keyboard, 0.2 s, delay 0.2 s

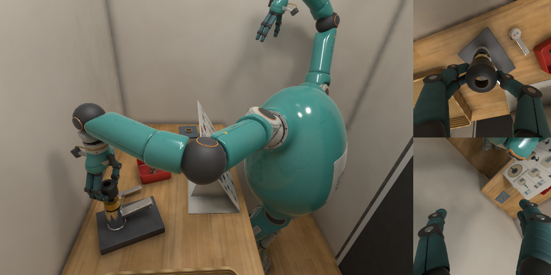R 279 168 1091, -16 98 13, -64 0 -77, 126, tips 0 -75 146, 12 74 147, -12 74 147. L -264 510 487, 0 100 0, 29 0 96, 43, tips 0 31 145, 12 -29 147, -12 -30 146. Base. Camera 703, 3 55 84, 100 -5 0

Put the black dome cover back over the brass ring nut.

L> f8 s1 x15
